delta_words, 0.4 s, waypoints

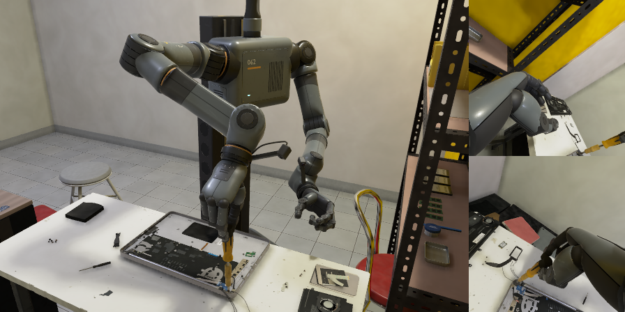R -14 411 606, -1 100 -5, -52 -5 -85, 6, tips 17 31 123, 25 63 124, 6 45 63, -14 43 56. L 196 500 794, -55 4 -83, -83 -9 55, 40, tips 16 -18 123, 26 -75 124, 6 -75 124, -13 -40 67. Camera 582, 0 38 92, 100 -1 0

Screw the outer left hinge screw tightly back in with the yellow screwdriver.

R right 3 down 2 away 3 cw 43 tipleft 1 close 6t505515495i499486495m500500500r500500500 L down 1 tipaway 0 open 1t500500500i500500500m500501500r500500499
